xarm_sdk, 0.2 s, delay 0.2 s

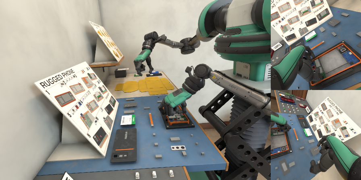R 407 -201 169, -11 11 -99, 74 67 0, 36, tips 15 12 112, 15 82 113, 7 44 74, -10 40 66, -22 39 59. L 313 12 30, -2 -14 -99, -100 0 2, 23, tips 16 -20 107, 16 -74 108, 6 -44 74, -9 -40 65, -22 -40 59. Base. Camera 450 574 349, 3 -95 -32, -100 0 -8
right.set_servo_cartesian([406.6, -201.1, 169.0, -179.8, -8.8, 132.2])
right.set_gripper_position(316)
right.move_thumb(15.1, 12.1, 111.7)
right.move_index(14.8, 81.9, 112.7)
right.move_middle(6.5, 43.7, 73.9)
right.move_ring(-10.2, 39.7, 65.6)
right.move_little(-21.6, 38.9, 59.3)
left.set_servo_cartesian([313.3, 12.5, 29.7, 179.1, -8.1, -90.0])
left.set_gripper_position(208)
left.move_thumb(16.4, -20.3, 106.9)
left.move_index(16.3, -73.7, 108.1)
left.move_middle(6.0, -43.8, 73.9)
left.move_ring(-9.5, -39.6, 65.3)
left.move_little(-21.6, -40.0, 58.6)
base.move(0.0, 0.0, 0.0)

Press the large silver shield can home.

right.set_servo_cartesian([406.7, -201.3, 169.2, -179.8, -8.8, 132.2])
right.set_gripper_position(317)
right.move_thumb(15.0, 12.7, 111.5)
right.move_middle(6.5, 43.7, 74.0)
right.move_ring(-10.2, 39.8, 65.4)
right.move_little(-21.4, 38.9, 59.3)
left.set_servo_cartesian([285.3, 13.1, 30.9, 173.1, -1.2, -90.0])
left.set_gripper_position(316)
left.move_thumb(15.0, -11.6, 112.3)
left.move_index(14.7, -81.9, 113.0)
left.move_middle(6.0, -43.9, 73.6)
left.move_ring(-9.5, -40.4, 65.4)
left.move_little(-20.6, -39.0, 60.0)
base.move(0.2, 0.2, 0.0)
